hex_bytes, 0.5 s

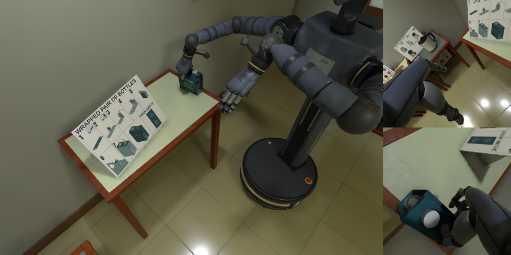R -64 851 1091, 4 87 49, -54 43 -72, 24, tips 16 20 106, 17 73 107, 6 44 66, -10 41 59, -22 40 54. L 130 599 600, 0 100 0, 86 0 51, 96, tips 15 12 123, 21 -106 124, 4 -106 125, -13 -107 122, -28 -104 102. Base. Camera 981, -4 78 63, 100 5 0

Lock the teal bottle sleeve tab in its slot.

80380880C7D27FF80CBFE800800800800800800800800800800800800800800800800800800800800800000800800800800800800800800800800800800800800800800800800
